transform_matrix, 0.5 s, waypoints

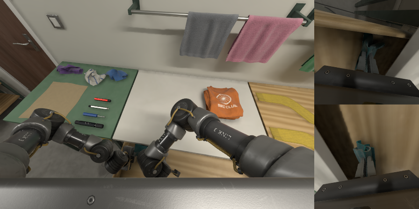R 274 -16 790, 38 -1 -93, -91 16 -38, 6. L 302 138 788, 35 -18 -92, 91 -16 38, 7. Base. Head 0 54. Camera 123 1 1557, 58 0 -81, 0 -100 0
right matrix: -0.149 -0.914 0.378 0.274 -0.988 0.156 -0.014 -0.016 -0.046 -0.375 -0.926 0.790; gripper: 0.006
left matrix: 0.217 0.913 0.346 0.302 0.970 -0.161 -0.185 0.138 -0.113 0.376 -0.920 0.788; gripper: 0.007
base: 0.000 0.000 0.000
head: -0.001 0.950

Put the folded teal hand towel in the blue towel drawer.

right matrix: -0.150 -0.930 0.336 0.232 -0.988 0.156 -0.008 -0.010 -0.045 -0.333 -0.942 0.757; gripper: 0.004
left matrix: 0.211 0.928 0.307 0.261 0.972 -0.165 -0.169 0.145 -0.106 0.334 -0.936 0.756; gripper: 0.005
